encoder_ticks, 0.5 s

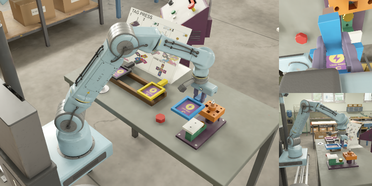R joints 43 29 9 89 -25 75 -54, 485 -320 150, 0 1 -100, 0 -100 -1, 23. Torso joints 454. Base. Camera -394 -836 952, 56 55 -62, 70 -72 0
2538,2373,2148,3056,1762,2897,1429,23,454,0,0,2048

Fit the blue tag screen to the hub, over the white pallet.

2573,2413,2137,3022,1763,2888,1386,14,454,0,0,2048
